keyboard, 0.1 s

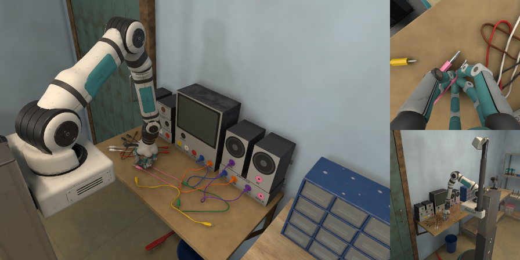R -196 835 949, -20 98 9, 64 6 76, 8, tips 0 -11 146, 18 -6 144, 6 9 146, -9 13 146, -15 -5 145. Base. Camera 853, 4 55 83, 100 -7 0

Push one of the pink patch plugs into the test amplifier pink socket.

> d1 r3 z2
